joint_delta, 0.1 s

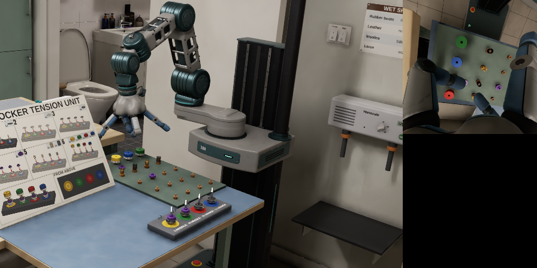R joints 83 -81 15 111 -8 61 -55, 403 -151 105, -12 7 -99, 52 85 0, 27, tips 0 -23 128, 124 0 138, 0 23 127, -124 0 138. Torso joints 587. Base. Camera 1753 1059 722, -78 -54 -31, -59 80 9

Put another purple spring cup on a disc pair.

R502496517480500484592500t500500499i500500500m500500500r500500500 B500500500
